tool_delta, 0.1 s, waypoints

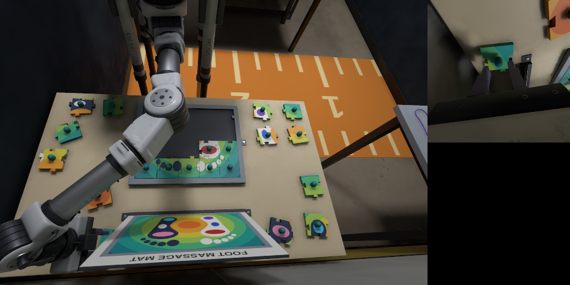R -220 652 6, 30 95 2, -5 -1 100, 36. Base. Camera 711, 11 89 43, 99 -12 0

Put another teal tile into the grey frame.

R498500511 B500500500
